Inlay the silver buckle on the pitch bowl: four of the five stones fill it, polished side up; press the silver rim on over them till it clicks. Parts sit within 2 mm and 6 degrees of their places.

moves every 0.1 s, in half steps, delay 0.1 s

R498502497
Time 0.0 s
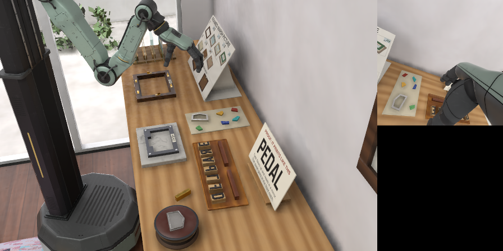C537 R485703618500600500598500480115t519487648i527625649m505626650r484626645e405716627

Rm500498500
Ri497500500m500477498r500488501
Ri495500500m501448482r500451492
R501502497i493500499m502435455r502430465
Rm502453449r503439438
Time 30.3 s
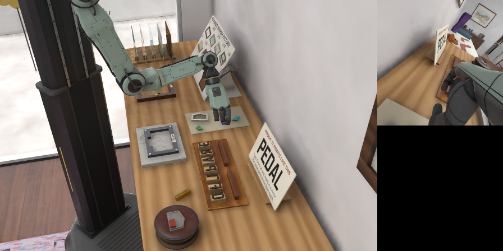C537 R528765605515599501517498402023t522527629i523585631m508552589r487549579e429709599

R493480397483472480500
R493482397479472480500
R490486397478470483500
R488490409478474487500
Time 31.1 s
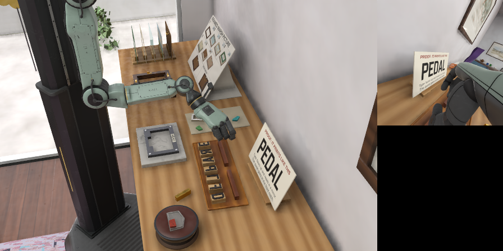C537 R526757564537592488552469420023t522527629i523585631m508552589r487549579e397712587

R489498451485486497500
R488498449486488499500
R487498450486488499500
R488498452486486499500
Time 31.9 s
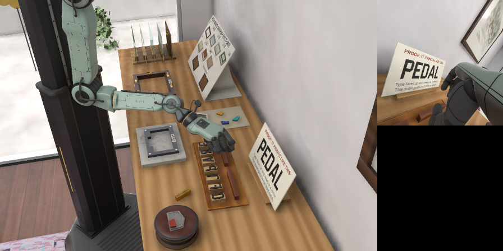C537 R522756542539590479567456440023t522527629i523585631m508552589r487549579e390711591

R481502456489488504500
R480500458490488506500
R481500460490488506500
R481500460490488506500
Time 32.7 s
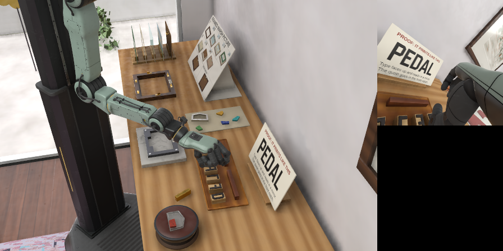C537 R514756522537589474581455462023t522527629i523585631m508552589r487549579e393711595

R475502457493486509500
R467504448495482512500
R462504439496478514500
R457504430497476515500
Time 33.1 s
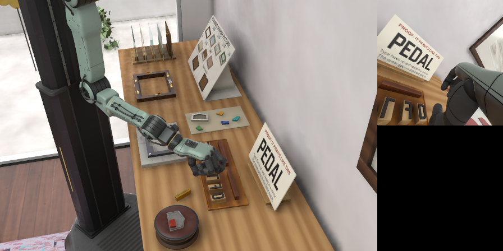C537 R508756512534591474588460473023t522527629i523585631m508552589r487549579e399712594

R448506419500472519500
R440508415503470521500
R437510414508470521500
R437512417514472520500
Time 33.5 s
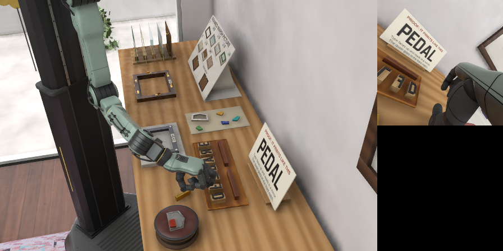C537 R497758495527594480595471493023t522527629i523585631m508552589r487549579e408712581

R436512419517472520500
R441514428517474518500
R450516439515476514500
R462516455511482510500
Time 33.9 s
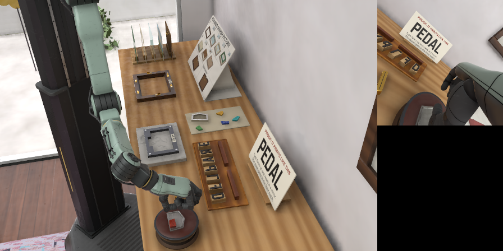C537 R484761478518598495598483511023t522527629i523585631m508552589r487549579e415707556

R475516473506490506500
R486514488502496503500
hold
R497502502
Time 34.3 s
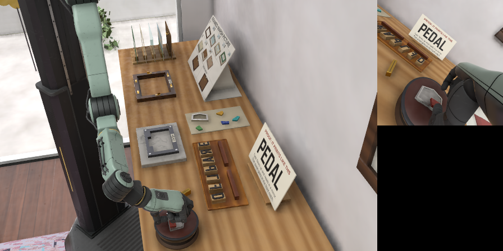C537 R478764471514599503597486520023t522527629i523585631m508552589r487549579e417701543

hold
hold
R499510503
R498518504
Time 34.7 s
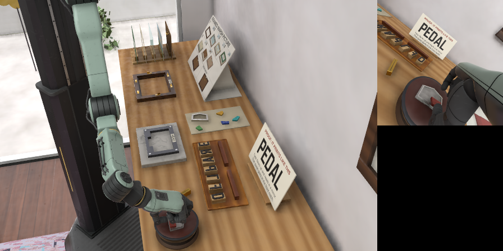C537 R477764471513599502597486520023t522527629i523585631m508552589r487549579e417701543

R500516504
R502510503
R503506501
R503504501
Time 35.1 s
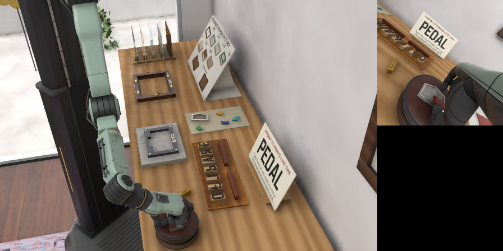C537 R478768471513599502597486520023t522527629i523585631m508552589r487549579e417701542

R505500501
R505500501500500500500
R505500501
hold
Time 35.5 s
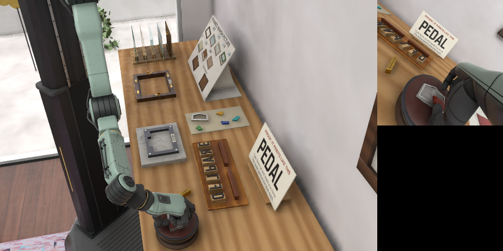C537 R479768471513599503597486520023t522527629i523585631m508552589r487549579e418701542

R501500502
hold
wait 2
R497498502
R494494501
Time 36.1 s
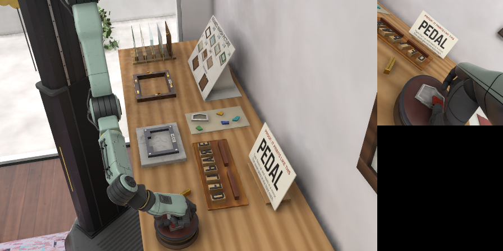C537 R480768471513599503597486520023t522527629i523585631m508552589r487549579e418700542

R497486502
R499478505
R500468523496492498500
R501462546491484496500t500502500i500498500
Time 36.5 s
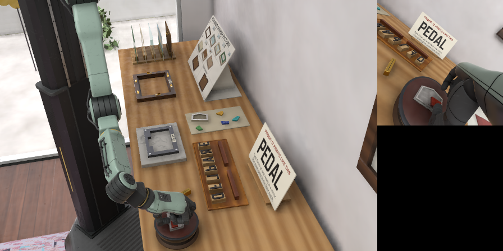C537 R480765471513599502597486519023t522527629i523585631m508552589r487549579e417701542

R506468569486476492500t500503500
R509478585483472491500t500503499i500497499m500500499r500500499
R508488593483470491500t500501500i500499500m500500501r500500501
R509492594483468491500t500503500i500497500
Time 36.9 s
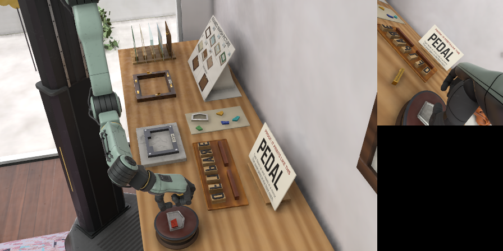C537 R481758484518598495592485536019t522529629i523583630m508552589r487549579e415706555

R509496594483468491500t500500499i500498500m500501500r500499500
R509498597483468491500t500499500i500499500m500501500
R508498600486466492500t500499500i500499500
R508500600487466494500t500502500i500497499m500500499r500501499
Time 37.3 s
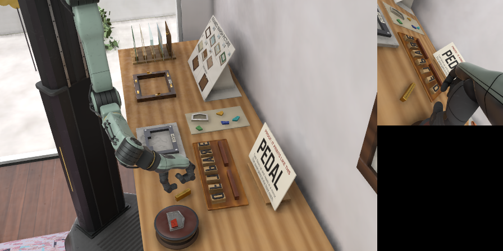C537 R484756504526595486580486559018t522530628i523581630m508553589r487548579e412711571

R510502599487468494500t500501500i500499500m500499500r500501501
R511502601489466493500t500501500i500499500r500500501
R510502603491464493500t500501500i500501500r500500501
R511502605494464497500i500501500
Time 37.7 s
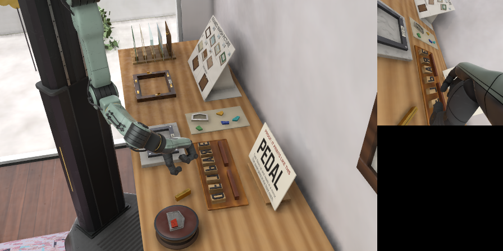C537 R487755526535592484561491578016t522531629i523580630m508552589r487549580e407712584

R512502607495464499500
R512504607497464499500
R514504606499464503500
R513506604500464504500
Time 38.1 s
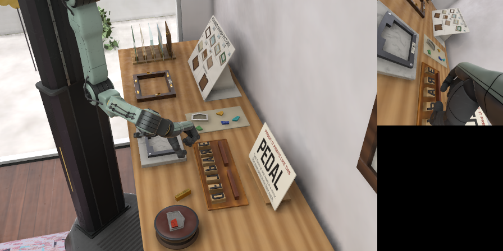C537 R490756549539591489538495592015t523532628i523581630m508552590r487548580e401712591

R514506603501464506500
R516506602501466509500
R515508600501466513500
R514510599502466515500
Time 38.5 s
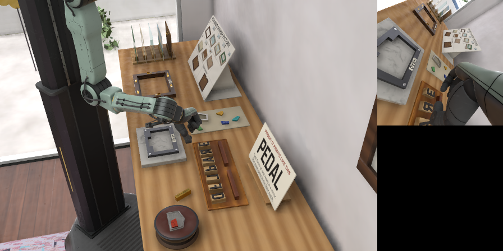C537 R493757572536593497513498599015t523532628i523581630m508552590r487548580e400712591

R518512596500466516500
R517514595499468517500
R516518593499468517500
R515524589497468518500
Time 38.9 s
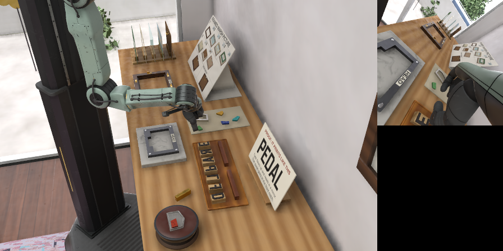C537 R496759593523597503487500599015t523532628i523581630m508552590r487548580e407712587

R516532586495470519500
R514542578495470519500
R511552558496472516500
R508556537495476515500
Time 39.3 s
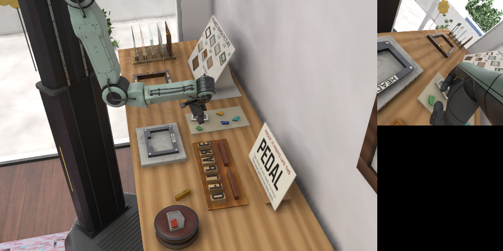C537 R498766612508600502464501593015t523532628i523581630m508552590r487548580e421711587

R502546520497484511500
R501532509499492505500
R499518503
R498506501
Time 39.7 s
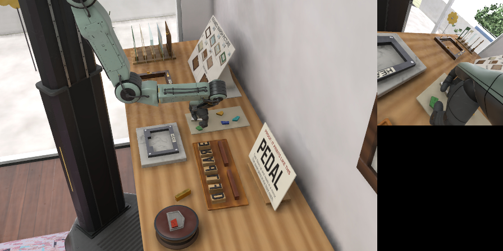C537 R499777617499600500452500588015t523532628i523581630m508552590r487548580e431709589

hold
hold
R498512501
R498522501
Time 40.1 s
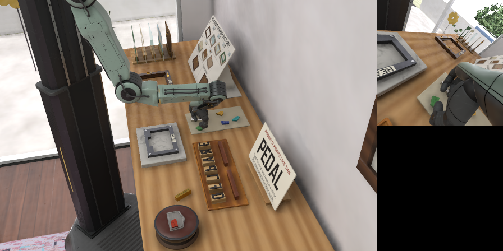C537 R499777617500600500452500588015t523532628i523581630m508552590r487548580e431709589

R498524501
R498522501
R497518499
R498512501
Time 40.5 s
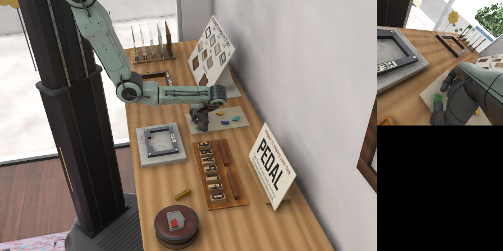C537 R499782617500600500452500588015t523532628i523581630m508552590r487548580e432709589

R498506501
hold
Rt500501500i500499500
Rt500505500i501495500
hold
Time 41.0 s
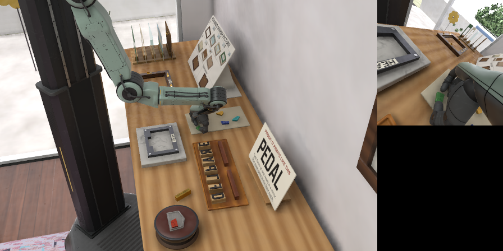C537 R499783616500600500452500588015t523532628i523580630m508552590r487549580e433708589

Ri501495500
Rt500498500i500499500
Rt500501499i500497499m500500499r500500498
Rt500503498i500496498m500499496r500500496
